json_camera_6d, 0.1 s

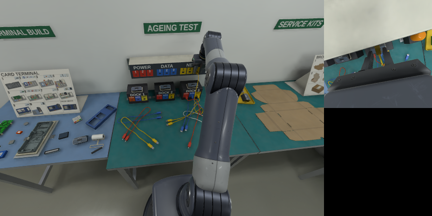R 232 -241 795, -3 38 92, 99 -8 7, 29. Base. Head -6 47. Camera 654, 0 -68 -73
{"arm": {"position": [0.232, -0.241, 0.795], "rotation": [-0.097, -0.921, 0.378, 0.995, -0.077, 0.068], "gripper": 0.029}, "base": [0.000, 0.000, 0.000], "head": [-0.104, 0.821]}

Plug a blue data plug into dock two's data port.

{"arm": {"position": [0.235, -0.227, 0.757], "rotation": [-0.121, -0.919, 0.376, 0.992, -0.096, 0.086], "gripper": 0.029}, "base": [0.000, 0.000, 0.000], "head": [-0.104, 0.820]}
